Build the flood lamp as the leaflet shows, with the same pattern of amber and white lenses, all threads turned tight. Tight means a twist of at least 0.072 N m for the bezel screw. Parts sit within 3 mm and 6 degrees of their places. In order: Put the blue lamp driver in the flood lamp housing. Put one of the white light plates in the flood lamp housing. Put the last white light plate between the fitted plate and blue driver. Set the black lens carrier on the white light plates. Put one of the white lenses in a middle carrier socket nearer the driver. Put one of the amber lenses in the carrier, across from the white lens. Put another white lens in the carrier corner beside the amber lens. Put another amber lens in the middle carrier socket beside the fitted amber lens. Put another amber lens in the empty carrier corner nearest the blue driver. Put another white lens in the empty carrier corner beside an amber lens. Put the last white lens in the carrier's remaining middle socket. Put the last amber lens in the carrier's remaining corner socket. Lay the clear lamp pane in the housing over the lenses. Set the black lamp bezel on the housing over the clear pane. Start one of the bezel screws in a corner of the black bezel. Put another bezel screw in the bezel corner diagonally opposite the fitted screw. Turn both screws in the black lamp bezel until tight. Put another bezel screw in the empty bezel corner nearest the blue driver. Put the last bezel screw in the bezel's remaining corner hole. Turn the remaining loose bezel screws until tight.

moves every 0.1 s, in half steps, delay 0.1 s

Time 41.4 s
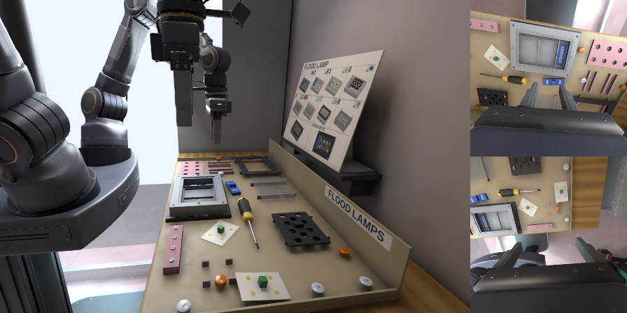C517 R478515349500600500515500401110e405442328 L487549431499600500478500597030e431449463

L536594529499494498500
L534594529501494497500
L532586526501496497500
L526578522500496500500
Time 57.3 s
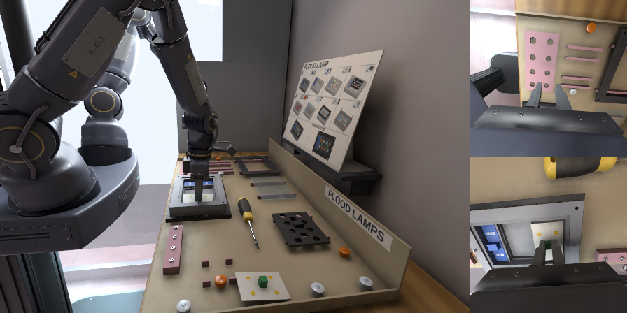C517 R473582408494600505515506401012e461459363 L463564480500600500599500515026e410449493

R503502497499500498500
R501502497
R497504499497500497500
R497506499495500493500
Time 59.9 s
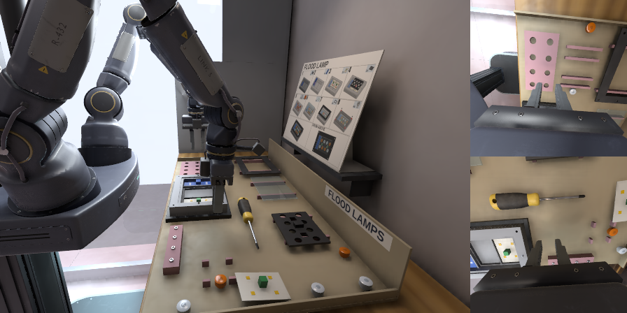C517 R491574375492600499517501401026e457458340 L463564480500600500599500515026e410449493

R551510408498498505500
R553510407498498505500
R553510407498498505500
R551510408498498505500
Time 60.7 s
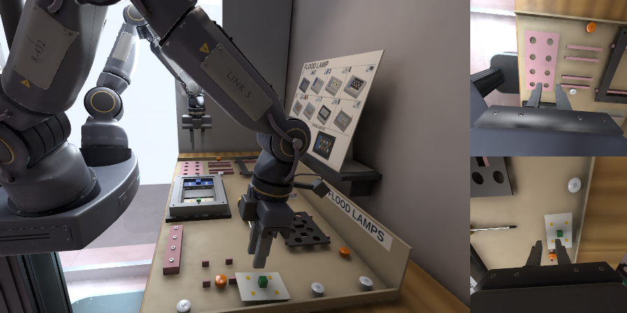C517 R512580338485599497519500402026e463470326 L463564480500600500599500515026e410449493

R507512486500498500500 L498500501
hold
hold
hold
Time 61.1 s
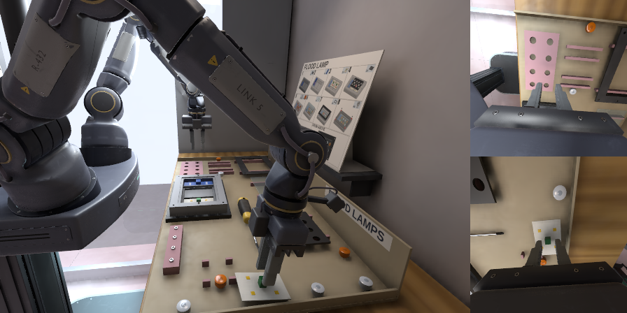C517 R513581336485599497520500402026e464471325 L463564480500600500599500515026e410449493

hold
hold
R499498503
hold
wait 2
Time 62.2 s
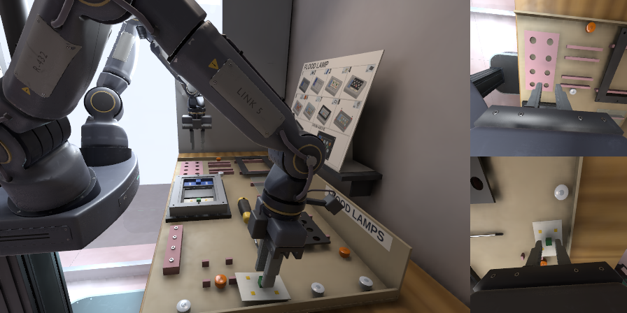C517 R513584336485599497520500402026e466473326 L463564480500600500599500515026e410449493

R496512500
R497506499
hold
hold
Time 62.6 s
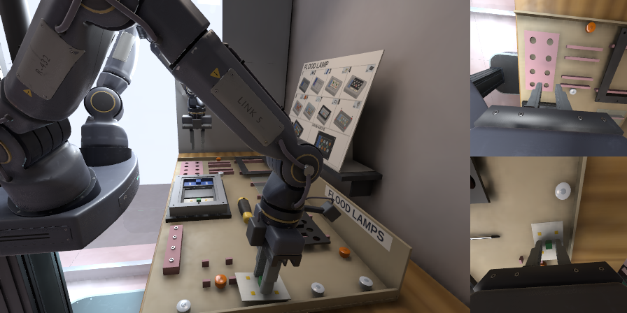C517 R512586336485599497520500402026e466473326 L463564480500600500599500515026e410449493

R498498501500500500483
hold
R498500501
hold
hold
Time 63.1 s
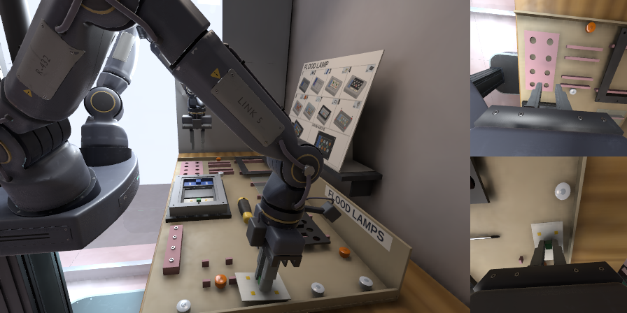C517 R512586336485599497520500402012e466473326 L463564480500600500599500515026e410449493

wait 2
R497498499500500500497
R497498499500500500497
R497498499500500500497
R498498501500500500497
R498498501500500500497
R500498500500500500505
hold
R498500501
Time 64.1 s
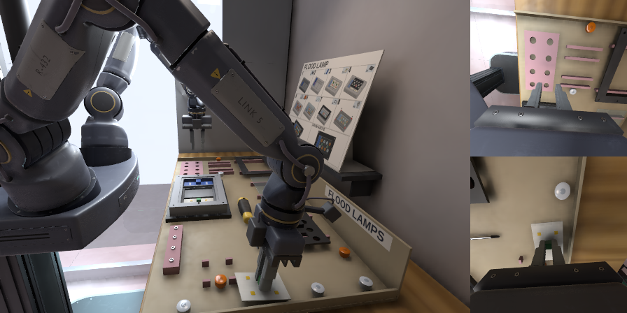C517 R512586336484599497520500402012e466474326 L463564480500600500599500515026e410449493

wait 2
R498484501
R496470506
R486460525499500498500
R476460547
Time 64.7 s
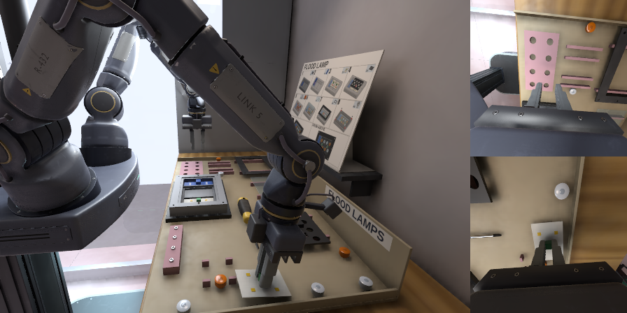C517 R511582338485599497520500402012e464470326 L463564480500600500599500515026e410449493

R465468568499502498500
R457478585498502496500
R453486595498502496500
R453488595498502496500
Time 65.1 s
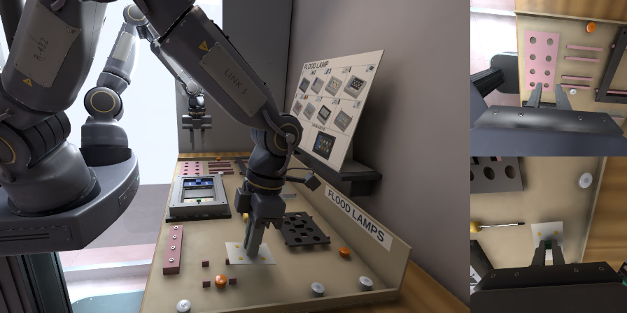C517 R505577352487599496519498402012e461463334 L463564480500600500599500515026e410449493

R451488596
R450488594498500496500
R453488595500502496500
R454488594500502496500
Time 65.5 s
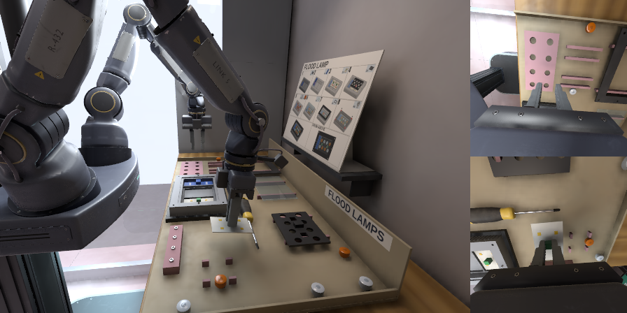C517 R494575374490599495518497402012e459459344 L463565480500600500599500515026e410449493

R453488595
R452488593498500496500e497492551
R452488593
R451488596498502496500
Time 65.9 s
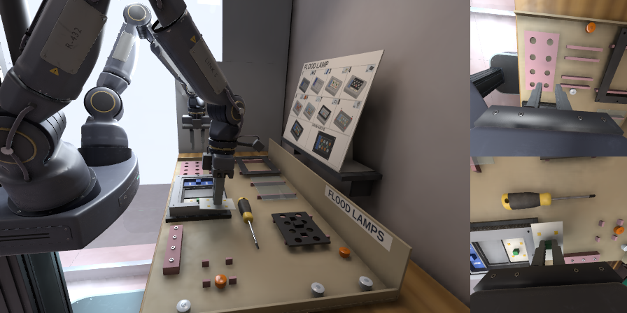C517 R486573392492600494517495402012e458456354 L463565480500600500599500515026e410449493

R451488596500502496500
R453490595500502496500
R453496595
R456506587499500498500
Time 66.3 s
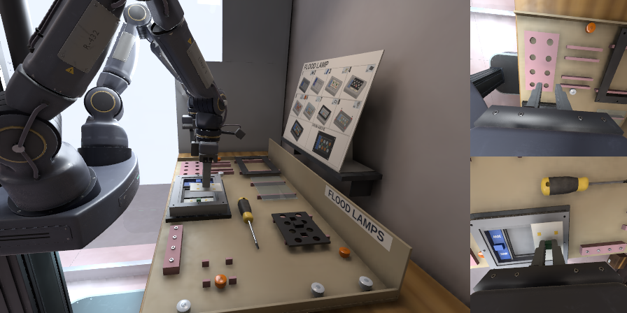C517 R477571412495600493516494401012e456456368 L463565480500600500599500515026e410449493

R465526566499500498500
R477546540501502497500
R490548517
R497536503
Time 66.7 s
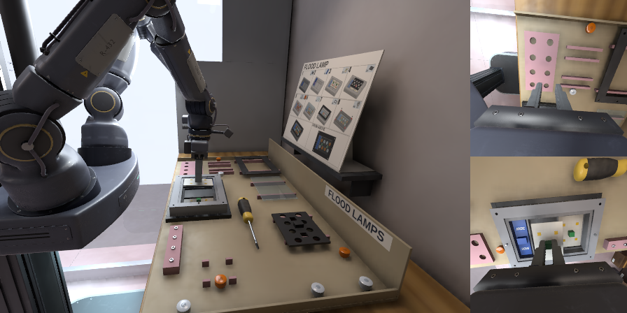C517 R471577424496600493515494401012e457460380 L463565480500600500599500515026e410449493

R499518498
hold
hold
hold
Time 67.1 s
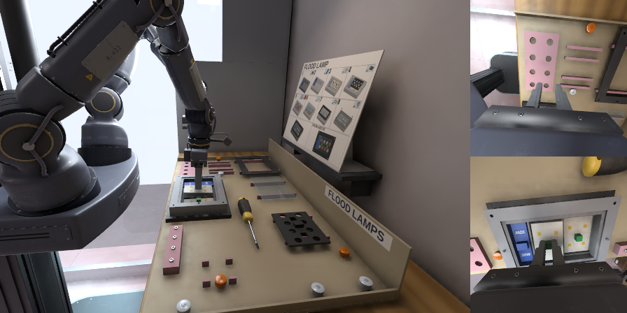C517 R471581424496600494515494401012e458462381 L463565480500600500599500515026e410449493

hold
hold
R498498496
hold
hold
R499500498
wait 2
R499502498
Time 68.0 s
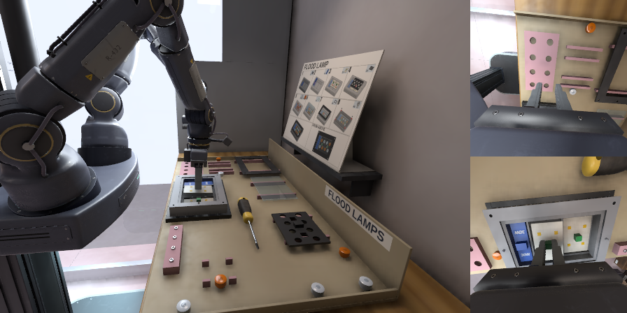C517 R471581424496600493515494401012e458462381 L463565480500600500599500515026e410449493

R497504499500498500500
R497506499
R499506498
R500504500
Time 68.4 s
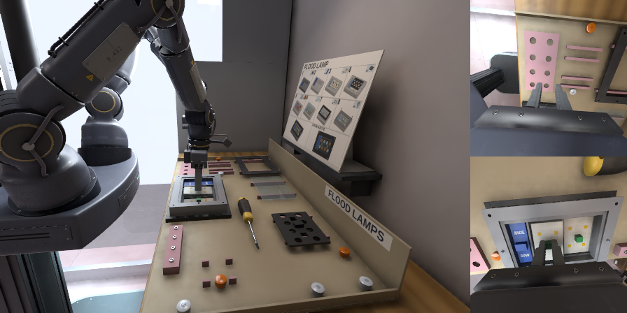C517 R471583424496600493516494401012e459462382 L463565480500600500599500515026e410449493

R501502502
R501502502
R500502500503500497500
R499504498505500496500
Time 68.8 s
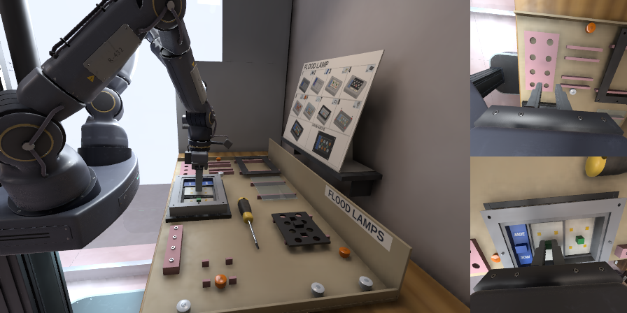C517 R471583425497600494515495401012e459463382 L463565480500600500599500515026e410449493

R497506497507500497500
R497508497509500496500
R498506496509500496511
hold
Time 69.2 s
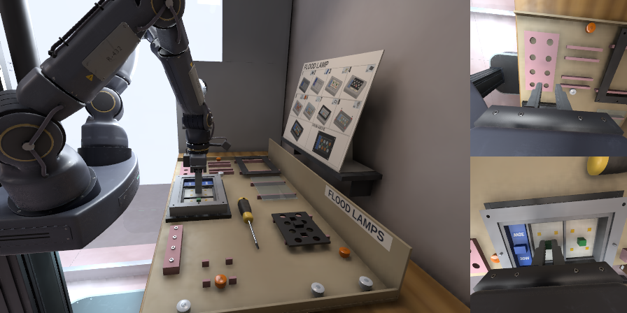C517 R471585424499600500515500401012e458462381 L463565480500600500599500515026e410449493

hold
hold
hold
hold
R497484499
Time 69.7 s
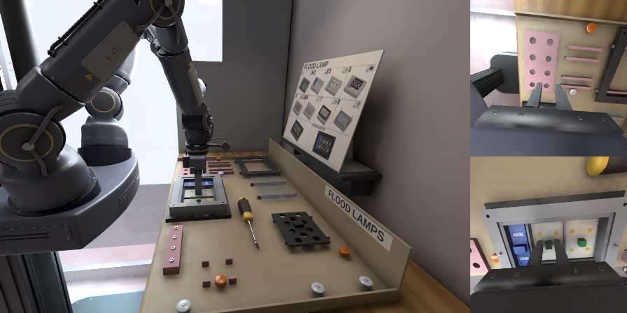C517 R471585424499600500515500401023e459462381 L463565480500600500599500515026e410449493

R500466496500500500505e494486474
R516448487e495480457
R537444474e497480445
R562458457e509490442
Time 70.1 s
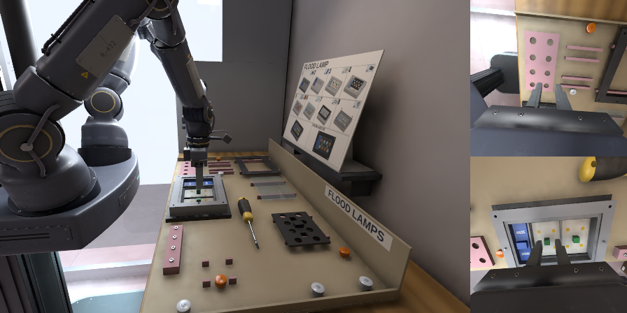C517 R475576422500600500515500401028e457458373 L463564480500600500599500515026e410449493

R578484447e520506449
R588498440e529516454
R586502441e528520458
R588502440499500498500e529522460
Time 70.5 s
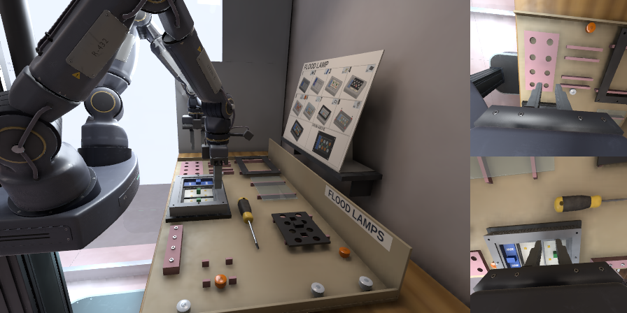C517 R492574410499600500515500401028e462460363 L463565480500600500599500515026e410449493

R584504442
R586504441
R587504443
R587502443
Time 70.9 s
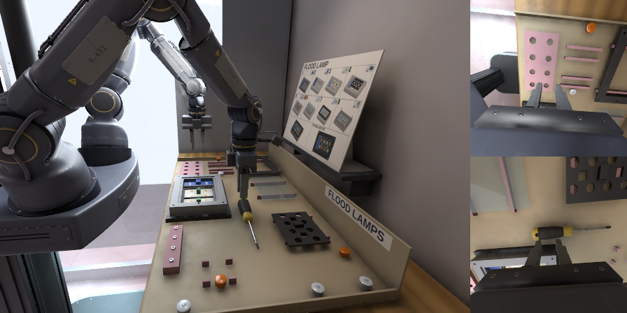C517 R509575398499600500516500401028e467466356 L463565480500600500599500515026e410449493

R588502440
R586504441
R586504441
R579506446
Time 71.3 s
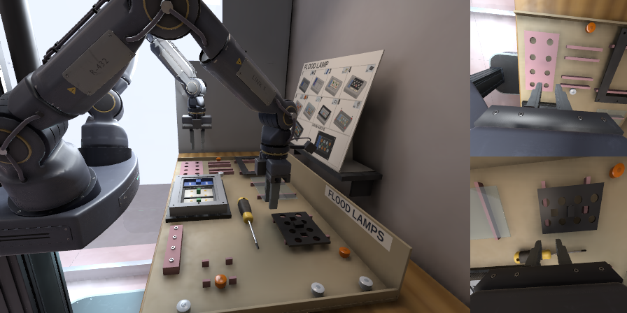C517 R528576386499600500515500401028e473473351 L463565480500600500599500515026e410449493

R570506454499502498500
R551512466
R528514480
R511512491
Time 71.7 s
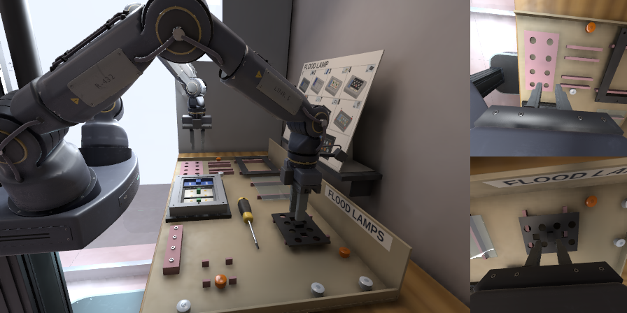C517 R539579379500600500515500401028e477480349 L463565480500600500599500515026e410449493

hold
hold
R497498499
hold
R499502498
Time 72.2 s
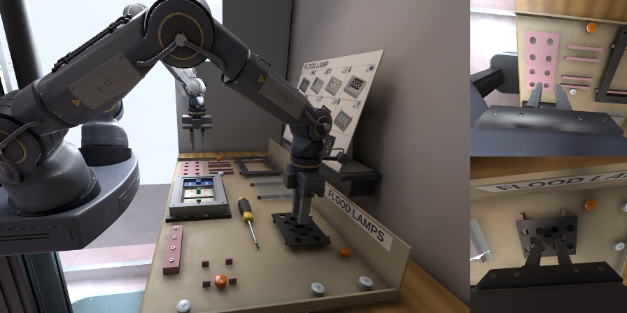C517 R539579378500600500515500401028e478481349 L463565480500600500599500515026e410449493

R498508501
R498516501
R498520501
R499516498
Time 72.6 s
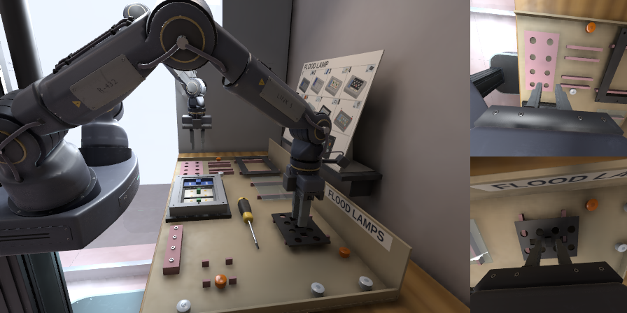C517 R539582378500600500515500401028e479483349 L463565480500600500599500515026e410449493

R497512499
hold
hold
hold
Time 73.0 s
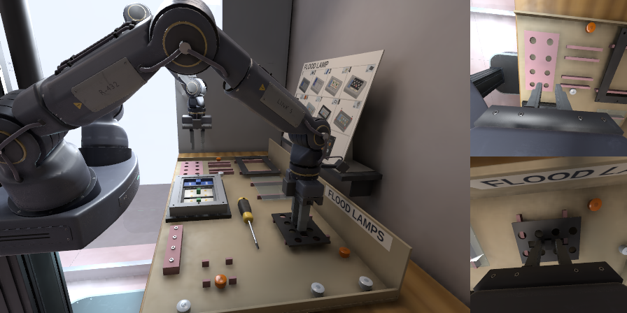C517 R539584378500600500515500401028e479483350 L463565480500600500599500515026e410449493

R500498500502500499481
hold
hold
R497500499
hold
